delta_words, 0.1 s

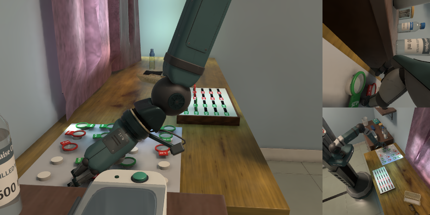R -147 334 527, -53 76 38, -58 0 -81, 40, tips 15 9 125, 15 85 125, 6 43 74. Base. Camera 354, 0 33 94, 100 0 0

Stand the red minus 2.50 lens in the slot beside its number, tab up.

R right 2 up 1 near 9 ccw 1 tipleft 1t500500500i500500500m500500500
